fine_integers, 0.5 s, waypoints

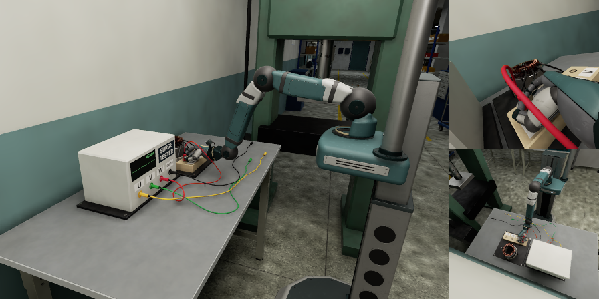R 763 66 60, 68 59 -44, 69 -71 11, 2, tips 22 35 105, 20 59 108, 7 45 63. Base. Camera -16 1090 572, 45 -83 -34, -87 -49 2
76290,6575,5968,-22239,-9876,-14480,175,2232,3477,10514,1955,5853,10806,676,4451,6307,0,0,0

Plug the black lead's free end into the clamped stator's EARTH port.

75987,6362,6096,-22176,-9743,-14491,1095,1866,2844,10648,1784,6498,10768,626,4396,7144,-1,0,1
